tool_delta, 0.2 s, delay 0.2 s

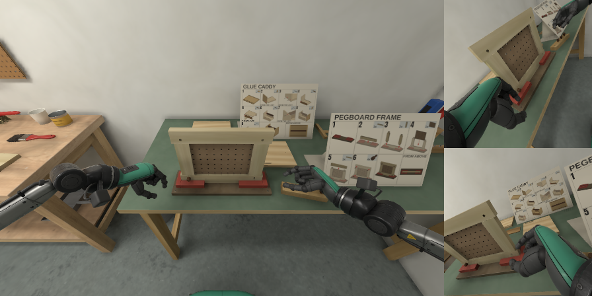R 210 405 309, -84 47 28, 27 -8 96, 14, tips 15 26 124, 15 67 125, 6 43 74, -10 40 66, -22 40 59. L -202 430 287, 26 97 4, -60 19 -77, 14, tips 15 -26 124, 15 -67 125, 7 -43 75, -10 -40 66, -22 -39 59. Base. Head 0 39. Camera 557, 0 66 75, 100 0 0

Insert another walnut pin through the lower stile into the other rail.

R446523462490489510501t500500500i500500500m500500501r500500500l501500500 L495523489502523475500t500500500i500500500m500500500r500500499l501499499 B500500500 E500500
